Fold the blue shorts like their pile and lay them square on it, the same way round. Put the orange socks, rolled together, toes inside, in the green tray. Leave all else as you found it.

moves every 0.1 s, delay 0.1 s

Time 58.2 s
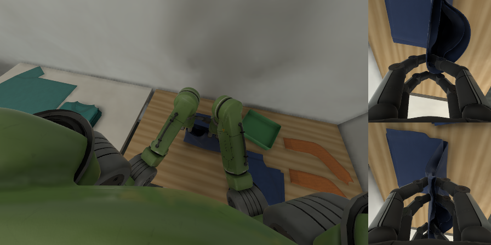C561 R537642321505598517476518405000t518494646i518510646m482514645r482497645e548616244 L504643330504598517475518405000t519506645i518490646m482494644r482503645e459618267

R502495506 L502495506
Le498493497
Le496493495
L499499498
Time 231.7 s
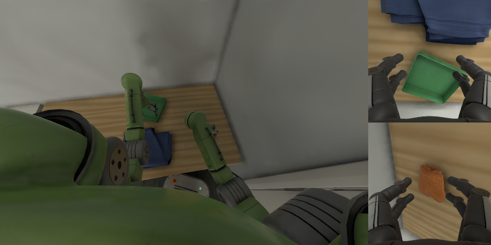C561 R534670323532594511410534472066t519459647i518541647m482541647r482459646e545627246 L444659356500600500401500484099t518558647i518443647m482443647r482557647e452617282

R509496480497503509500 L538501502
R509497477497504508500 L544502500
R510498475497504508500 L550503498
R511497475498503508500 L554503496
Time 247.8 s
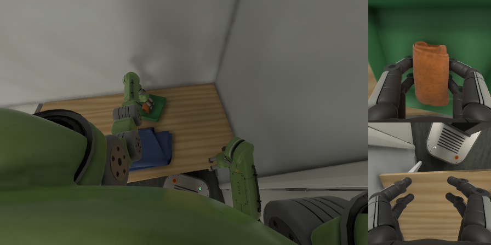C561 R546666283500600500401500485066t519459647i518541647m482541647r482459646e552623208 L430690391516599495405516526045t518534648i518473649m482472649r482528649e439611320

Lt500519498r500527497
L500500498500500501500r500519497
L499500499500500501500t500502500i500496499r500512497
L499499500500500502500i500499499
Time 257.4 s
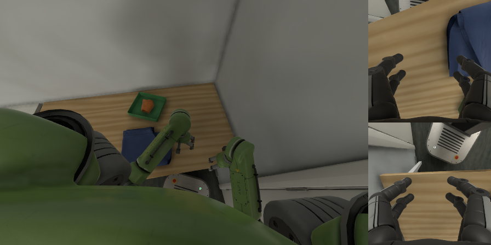C561 R546666283500600500401500485066t519459647i518541647m482541647r482459646e551622209 L494663309499600500401499515100t518558647i518442647m482442647r482558646e446613251

hold
hold
hold
hold
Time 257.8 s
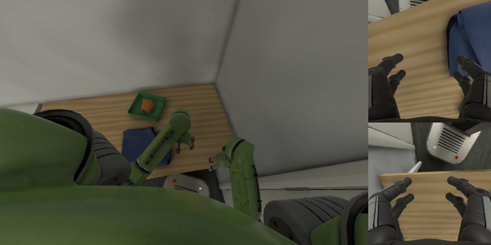C561 R546666283500600500401500485066t519459647i518541647m482541647r482459646e551622209 L494663309499600500401499515100t518558647i518442647m482442647r482558646e446612251

done
